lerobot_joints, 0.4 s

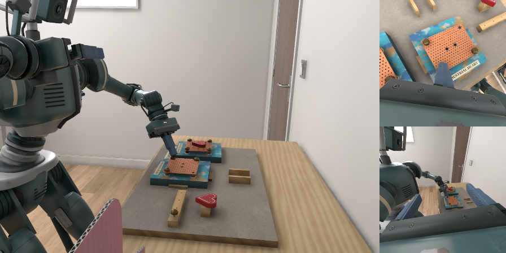R joints 32 44 25 113 -44 93 -39, 320 -258 417, 3 100 -7, 97 -1 25, 110. L joints 20 67 -36 137 -130 64 26, 393 202 81, 50 -32 -81, -54 -84 0, 0. Torso joints 363. Base. Camera 707 -846 458, -23 94 -25, 97 24 2
{"right_j1.pos": 32.0, "right_j2.pos": 44.0, "right_j3.pos": 24.7, "right_j4.pos": 113.5, "right_j5.pos": -43.8, "right_j6.pos": 93.1, "right_j7.pos": -38.7, "right_grip.pos": 100, "left_j1.pos": 20.4, "left_j2.pos": 66.7, "left_j3.pos": -35.7, "left_j4.pos": 137.1, "left_j5.pos": -130.1, "left_j6.pos": 64.1, "left_j7.pos": 26.5, "left_grip.pos": 0, "t1.pos": 363.3, "forward.pos": 0.0, "left.pos": 0.0, "turn_left.pos": 0.0}

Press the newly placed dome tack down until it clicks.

{"right_j1.pos": 32.4, "right_j2.pos": 44.1, "right_j3.pos": 24.3, "right_j4.pos": 113.3, "right_j5.pos": -43.9, "right_j6.pos": 93.0, "right_j7.pos": -38.6, "right_grip.pos": 100, "left_j1.pos": 21.3, "left_j2.pos": 66.1, "left_j3.pos": -36.0, "left_j4.pos": 136.5, "left_j5.pos": -128.9, "left_j6.pos": 65.4, "left_j7.pos": 26.1, "left_grip.pos": 0, "t1.pos": 361.9, "forward.pos": 0.1, "left.pos": -0.1, "turn_left.pos": 0.0}
